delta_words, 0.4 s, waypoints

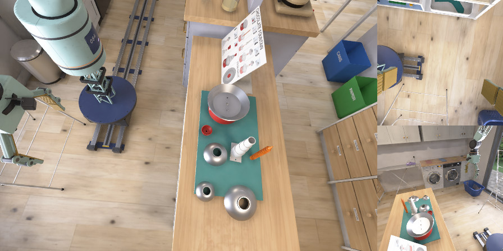R -420 595 208, 0 100 0, -8 0 -100, 176. Base. Camera 884, 7 92 39, 100 -8 0

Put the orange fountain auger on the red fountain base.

B500492500
